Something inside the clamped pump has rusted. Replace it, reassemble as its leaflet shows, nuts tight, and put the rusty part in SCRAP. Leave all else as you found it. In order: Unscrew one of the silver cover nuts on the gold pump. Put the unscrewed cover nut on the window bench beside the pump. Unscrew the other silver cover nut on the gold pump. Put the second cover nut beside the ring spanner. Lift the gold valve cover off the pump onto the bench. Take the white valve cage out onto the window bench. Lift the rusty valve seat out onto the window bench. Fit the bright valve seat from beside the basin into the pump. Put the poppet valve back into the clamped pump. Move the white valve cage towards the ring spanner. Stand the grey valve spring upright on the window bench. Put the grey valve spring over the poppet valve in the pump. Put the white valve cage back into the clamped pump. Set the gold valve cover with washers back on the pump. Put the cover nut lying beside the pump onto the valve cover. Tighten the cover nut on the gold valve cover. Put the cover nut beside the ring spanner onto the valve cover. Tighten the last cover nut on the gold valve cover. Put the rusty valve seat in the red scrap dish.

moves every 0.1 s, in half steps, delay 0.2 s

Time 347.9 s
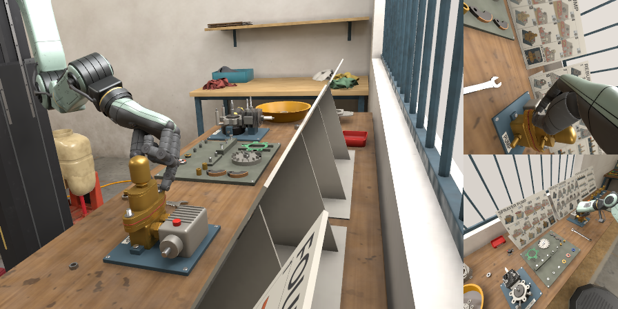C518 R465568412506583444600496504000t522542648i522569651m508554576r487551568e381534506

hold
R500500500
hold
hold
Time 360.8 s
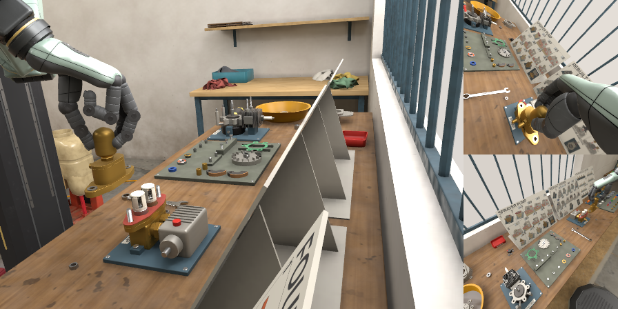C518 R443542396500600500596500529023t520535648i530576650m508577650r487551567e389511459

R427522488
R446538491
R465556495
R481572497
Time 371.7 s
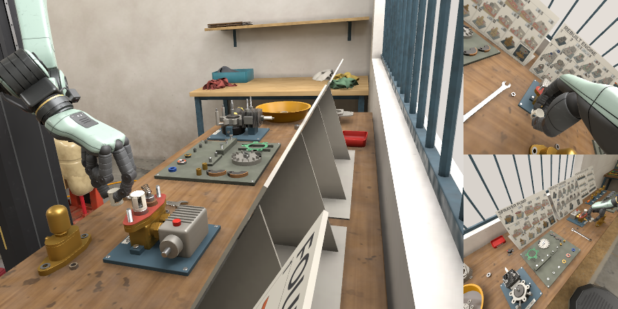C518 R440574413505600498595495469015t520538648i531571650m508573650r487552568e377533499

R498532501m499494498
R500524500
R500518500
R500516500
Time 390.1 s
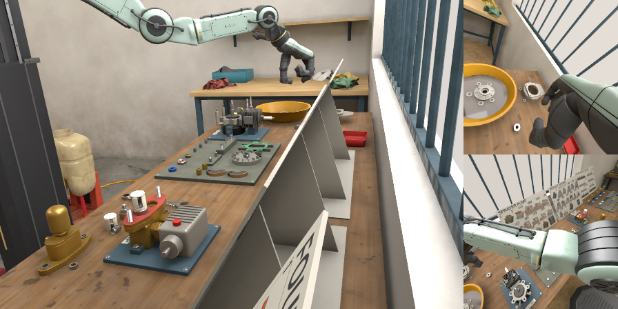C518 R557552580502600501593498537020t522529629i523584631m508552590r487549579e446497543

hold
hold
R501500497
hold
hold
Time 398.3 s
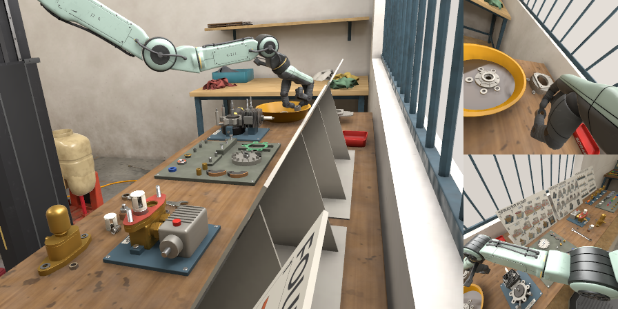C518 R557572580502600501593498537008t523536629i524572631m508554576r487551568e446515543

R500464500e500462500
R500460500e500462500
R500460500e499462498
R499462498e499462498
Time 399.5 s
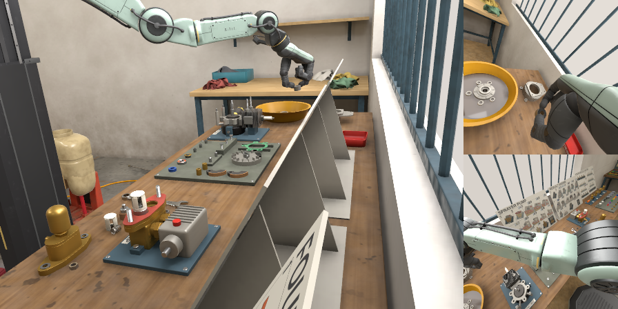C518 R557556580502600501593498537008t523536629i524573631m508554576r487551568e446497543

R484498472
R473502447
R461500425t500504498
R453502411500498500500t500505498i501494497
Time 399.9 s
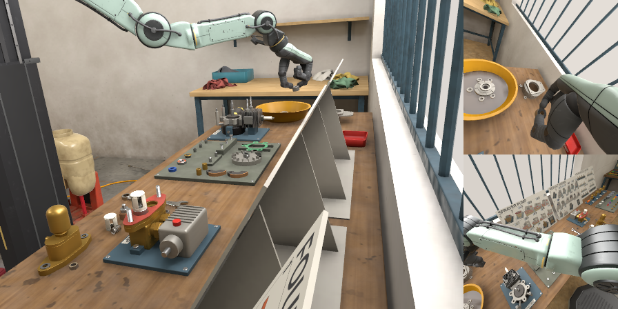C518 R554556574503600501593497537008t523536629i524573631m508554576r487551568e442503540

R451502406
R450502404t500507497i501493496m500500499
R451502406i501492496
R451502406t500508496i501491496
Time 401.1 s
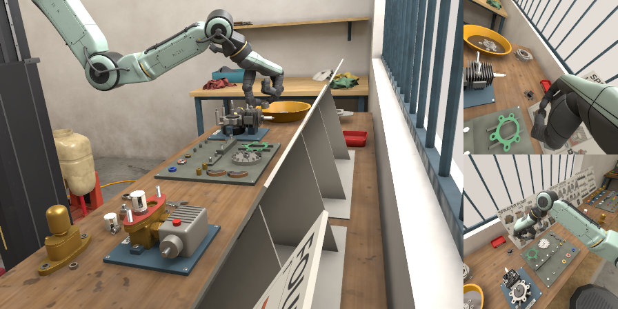C518 R521557512503600501593496538008t523536629i524572631m508554576r487551568e413526513

R450502404
R450502404
R451502406
R452502403
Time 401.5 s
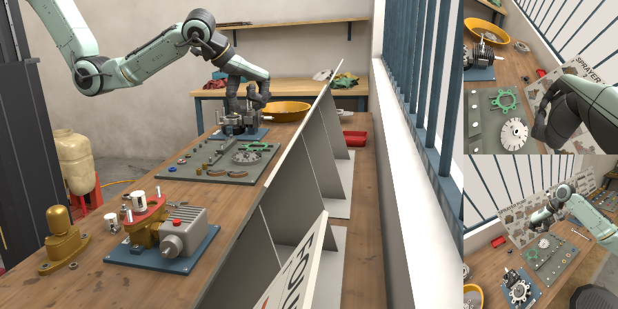C518 R510557491503600501593497538008t523536629i524572631m508554576r487551568e407527507

R452502403
R451500406
R451500406
R451502406i501492496
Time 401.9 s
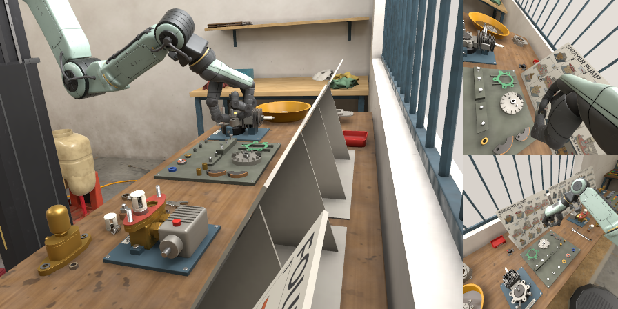C518 R499558470503600501593497538008t523536629i524572631m508554576r487551568e403527499

R451502406t500507497i501493497
R451502406t500506497i501494497
R451500406t500505497i501495497
R451500406i501494497
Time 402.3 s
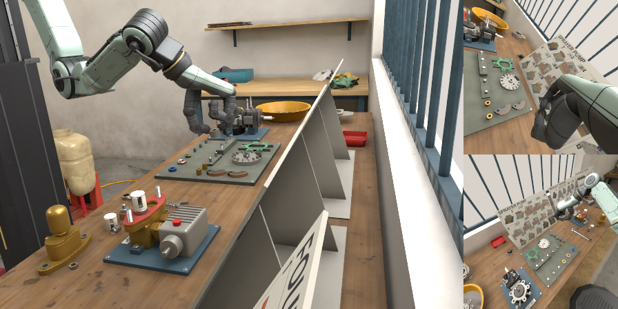C518 R488558449503600501593497538008t522536629i524572631m508554576r487551568e401525490

R451500406t500506497i501493496
R451502406t500507497i501492496
R451502406t501508496i502491495
R451500406
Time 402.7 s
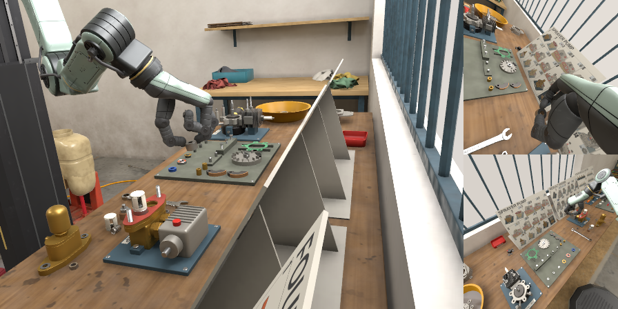C518 R477559428503600501593497538008t522536629i524573631m508554576r487551568e400521479

R452502410
R457512421t500508496
R466522436
R479526461
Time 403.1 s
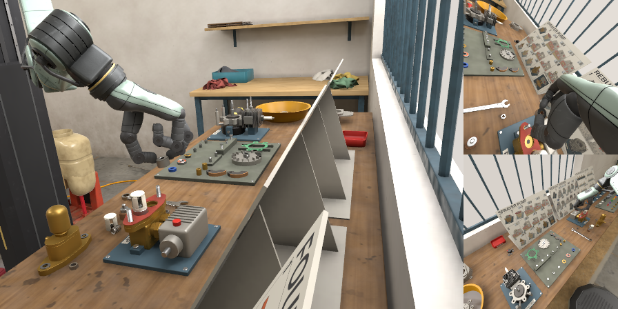C518 R466560408503600502593497538008t523536629i524573631m508554576r487551568e398513466

R491524484
R497516497
Rt500507497i501492496
Rt500504498i501495498
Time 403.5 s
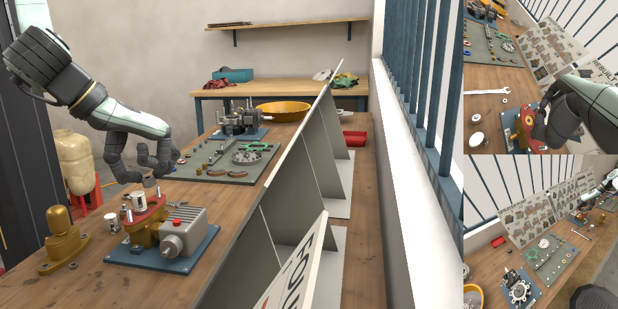C518 R463565402503600501593497538008t523536629i524573631m508554576r487551568e398511462

Rt500503498
Ri501496498m500500501
hold
hold
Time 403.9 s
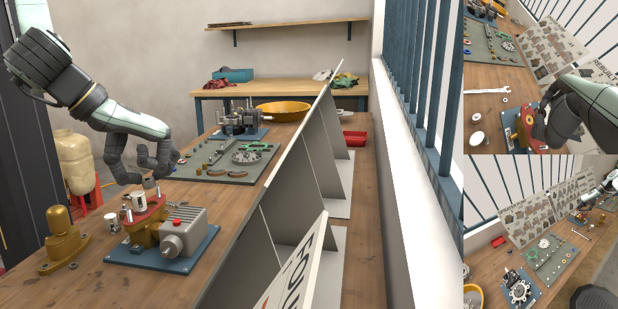C518 R463565402503600501593497538008t523536629i525573631m508554576r487551568e397511463

R501504502498500505500
R503510501495500513500
R503514503493500518500
R503516503491500524500
R502518504490500526500t500504498i501494497
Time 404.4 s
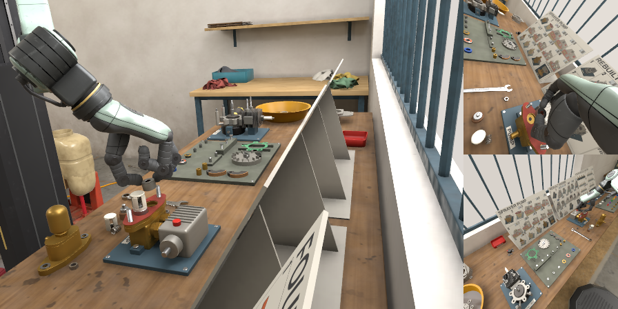C518 R463567402496600498593504537008t523536629i525573631m508554576r487551568e400511463

R502518504489500524500t500505498
R501516502490500522500t500506497i501493496m500500499
R503512501494500516500t500507497i501492496
R503510501497500508500t500508496i501491495
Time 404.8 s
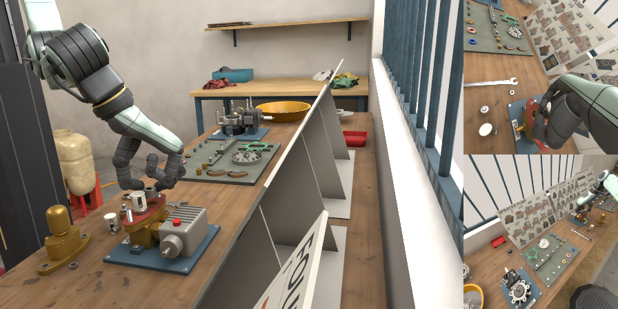C518 R462571403477597491590524536008t523536629i525573631m508554576r487551568e405510465

R501508502t500507497i501492496
R498506501t500504498i500495498
R500504500t500503498i501496498
R503502501m500500501
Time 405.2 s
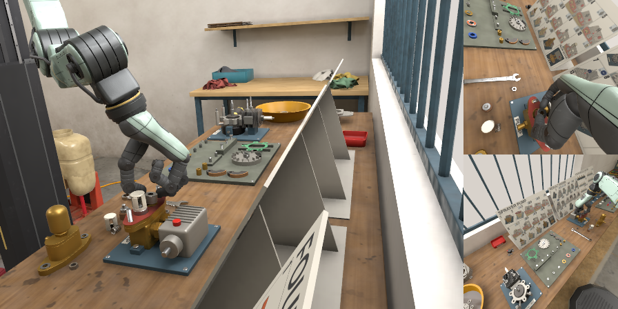C518 R463573403472595489588530536008t523536629i524573631m508554576r487551568e406509465

R505500502
R505500502501500497500
R503500503502500495500
R501500502506500484500i500495498
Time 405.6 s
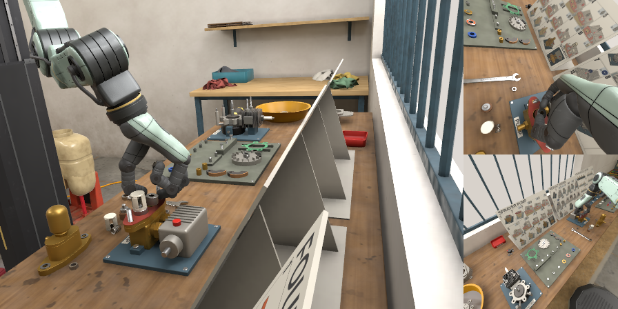C518 R463574403472595489589530536008t523536629i524573631m508554576r487551568e406509465

R497502499509500474500t500504498
R495502498511500471500t500506497i500494497
R493502499511500471500t500507497i501493497m500500499
R493504499511500476500t501508496
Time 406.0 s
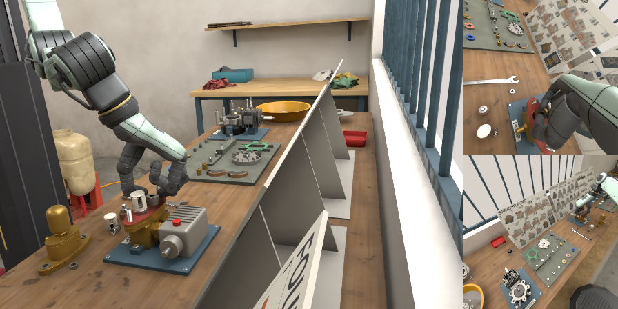C518 R463574403486599494592516537008t522536629i524572631m508554576r487551568e401511464

R495506498507500482500i502491496
R497506497504500489500t501509496
R497506499
Ri501492496
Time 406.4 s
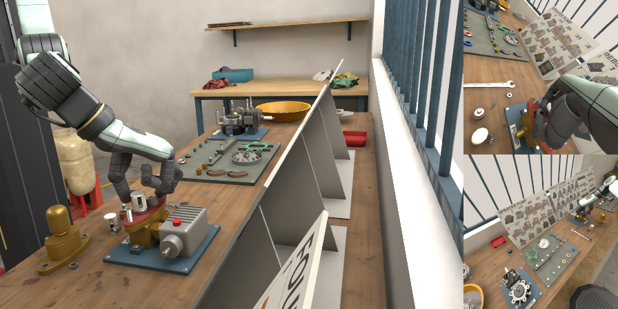C518 R463574403502600500593498537008t523536629i524572631m508554576r487551568e397511463

hold
hold
R500502500
R503498501
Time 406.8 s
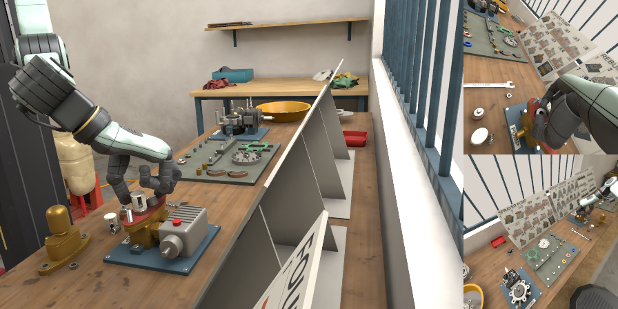C518 R463574403503600501593496537008t523536629i524572631m508554576r487551568e397511463

hold
R502500504t500508496i501493497
R500500504503500501500t500509496i501492496
R500500504505500502500t500508496i501493497
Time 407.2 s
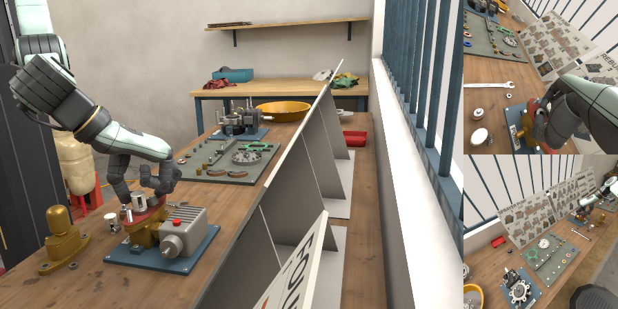C518 R463574403503600501593497537008t523536629i524572631m508554576r487551568e397512463

R499502503506500504500t500507496
R500504500506500504500t501506497i501494498
R502506499t501507497i501493497
R502506499t501508496
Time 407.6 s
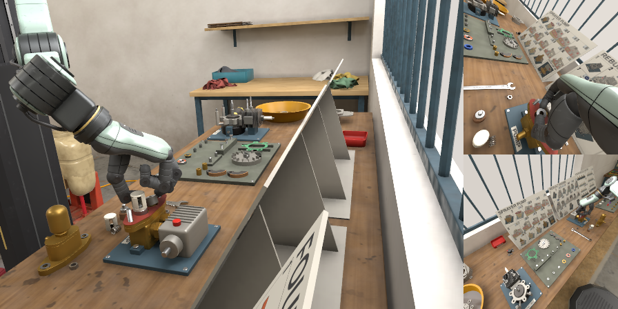C518 R463574404501600505593497537008t522536629i524572631m508554576r487551568e398510461

Ri502492496
R502506499497500499500t501509495
hold
R501506502
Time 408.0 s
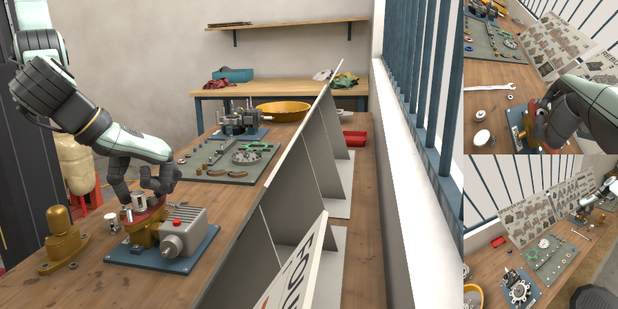C518 R463574403501600505593497537008t523536629i524572630m508554576r487551568e398509461

hold
hold
R501502502
R503498501501500502500
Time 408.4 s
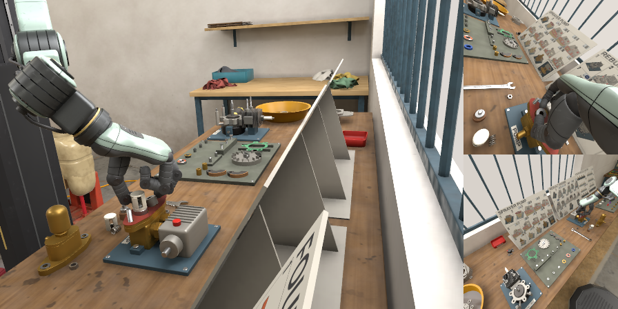C518 R463575403502600505593497537008t523536629i525572630m508554576r487551568e398509461

R504498498507500510500
R506498498512500517500
R506498498515500520500
R506496498513500520500
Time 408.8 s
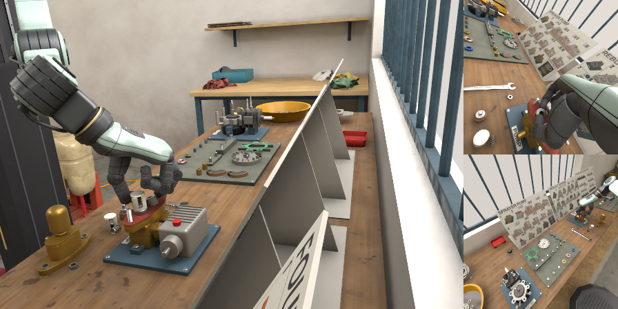C518 R463574403497600508593500537008t523536629i525572631m508554576r487551568e401505457

R504496498508500514500
hold
Rt500508496i500493497
Rt500505497i500496498
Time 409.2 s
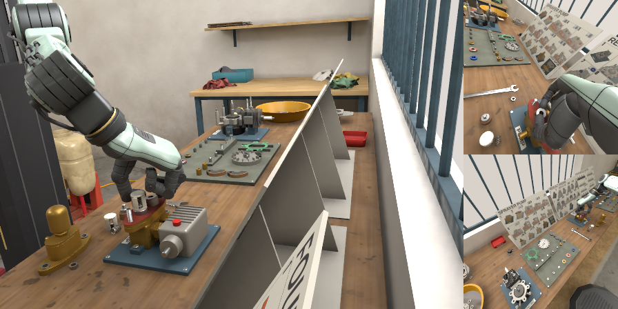C518 R463574403485597517592508538007t523536629i525572631m508554576r487551568e406495451

Rt500504498i500497499
Rm500500501
Rt500503498
hold
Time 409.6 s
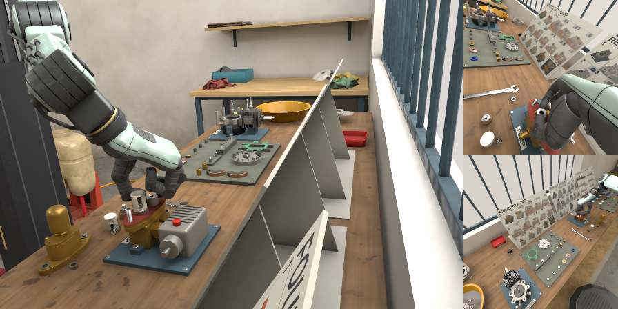C518 R463574403485597516592508538007t523537629i524573631m508554576r487551568e406496451

hold
hold
R500502500
R497504499
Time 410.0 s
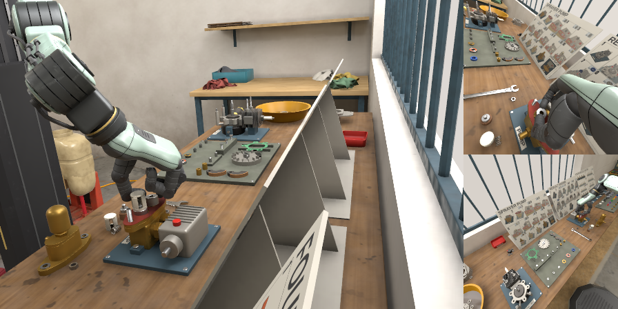C518 R463574403485598516592508538007t523537628i524573631m508554576r487551568e406496451

R496502500
R496502500
R497502499
R497500499501500502500
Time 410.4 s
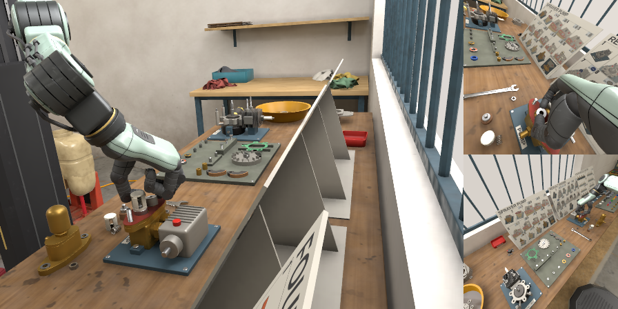C518 R462574403485598516592508537007t523537628i524573632m508554576r487551568e406496451

R499502498500500504500
R502504499498500505500
R503506501499500507500i501495498r500500501
R501506502t499504498i501494497
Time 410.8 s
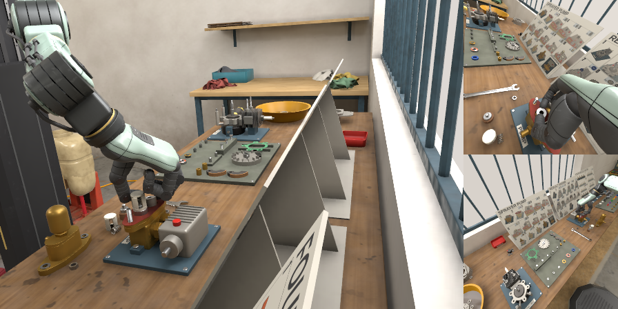C518 R462574403483597516592510538007t523537628i524573632m508554576r487551568e407495451

R500506500t499505498i501493497r499500500
R500506500499500503500t499506497i501492496m500500499
Rt500507497r500500499
R500506500t500508497i502491496
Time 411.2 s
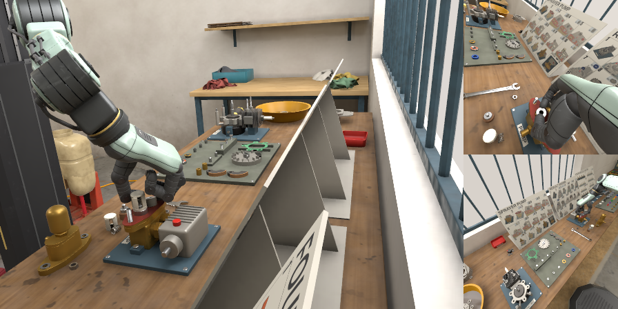C518 R462575403480597516592513537007t523537628i524573631m508554576r486551568e408494450

hold
hold
R500502500501500497500
R498498501
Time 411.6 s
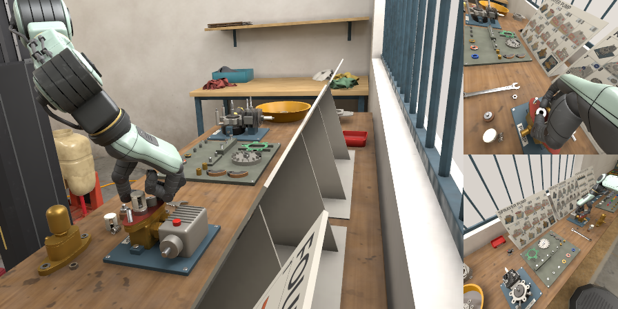C518 R462575403480597515592514537007t523537628i525573631m508554576r486551567e408494450

R499496503503500497500
R499498503502500495500t500507497i501492496
R497498503502500495500t500504498i500495497
R497500503503500497500t500503498i500496498
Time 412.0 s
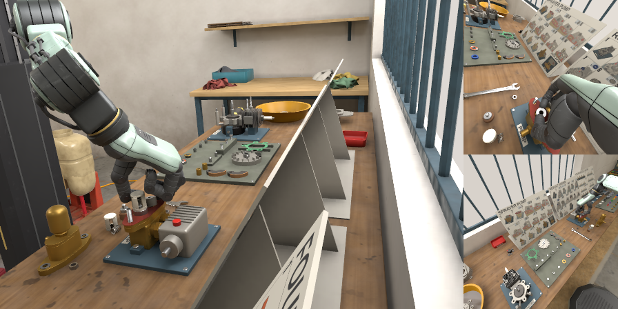C518 R462574403482597516592511537007t523537629i525573631m508554576r486551567e406495451

R498500501501500497500m500500501
R500502500r500500501
R500504500
R500504500
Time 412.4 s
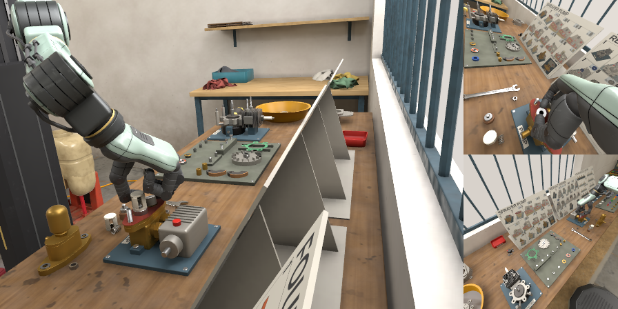C518 R462574403485597517592508537007t523537628i524573631m508554576r486551567e406496451

hold
R501502497
R501504497
Ri501495498
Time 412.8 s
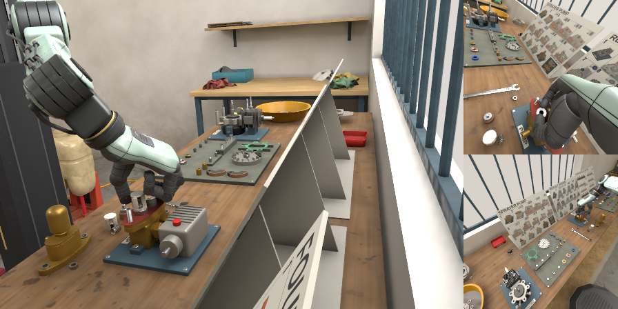C518 R462575403485597517592508537007t523537628i524573631m508554576r486551568e406495451

Rt499504498i501494497
Rt499505498i501493497r500500499
Ri501492496m500500499
Rt499507497i502491496
Rt499508497i502490495
hold
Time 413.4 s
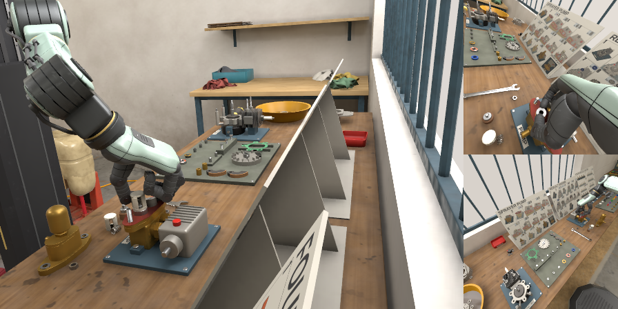C518 R462575403485597517592508537007t523537628i524573631m508554576r486551567e406495450

hold
R500502500t500504499i501495498
R500500500t500500499i501500500
Rt500499500i500501500
hold
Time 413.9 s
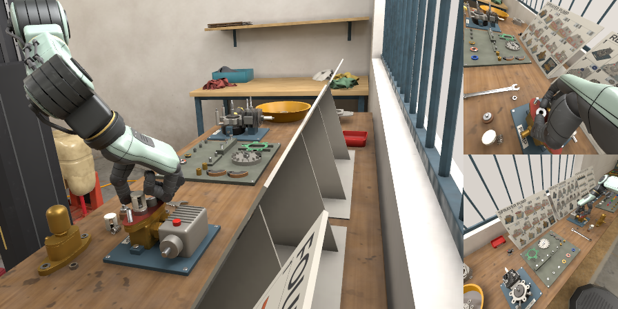C518 R462575403485597517592508537008t523537629i524573631m508554576r486551567e406495451

Rt500498500i499502500
Rt500498500
R500500500493500494500t500495500i499505500m500500501r500500501
R500500500486500488500i499507499m500499506r500498506
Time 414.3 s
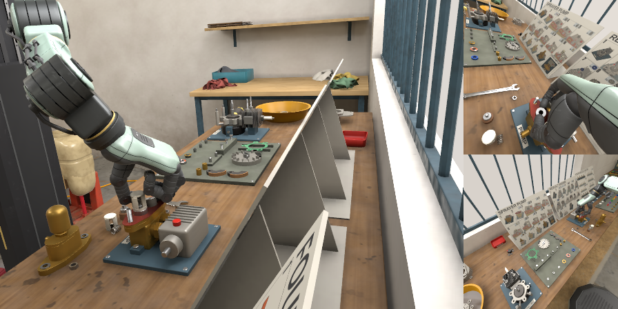C518 R462575403484597517592508537010t523535628i524575631m508554576r486551567e406495450

R498500505484498487500t499498500i499505499m500498509r500499506
R498500505480498485500m500498509r500499507
R500502504476500480500m500500507r500499506
R499502503475500478500m500501505r500499505
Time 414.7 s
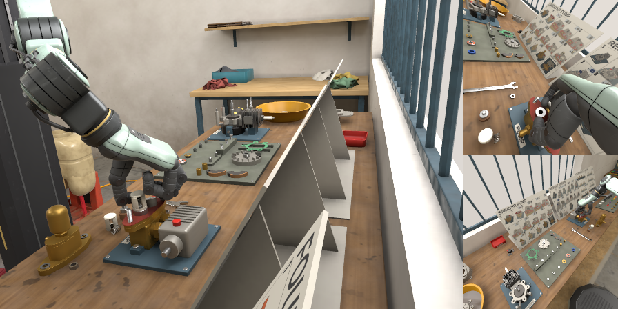C518 R462575403492599507593505538016t523531628i523581630m508552583r486550573e400508460

R497500503475500478500r500499503
R497502503473500479500
R497502503473498479500
R499502503483500486500
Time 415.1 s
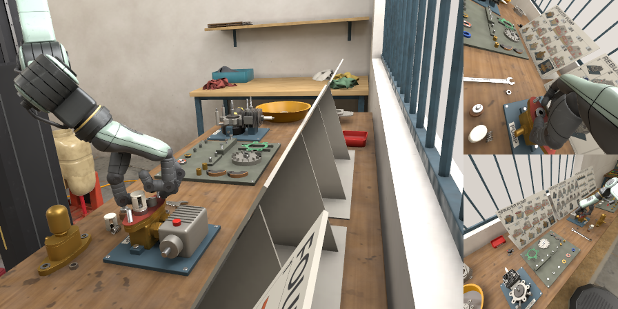C518 R463575403509599487593497537017t522531628i523581630m508553589r486548579e393519472

hold
hold
hold
R500500500
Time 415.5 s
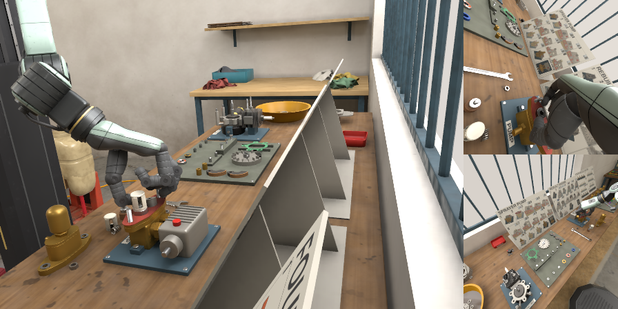C518 R463575403517596477592493538017t522531628i523581630m508553589r486548579e390523477

hold
hold
hold
Ri500499500
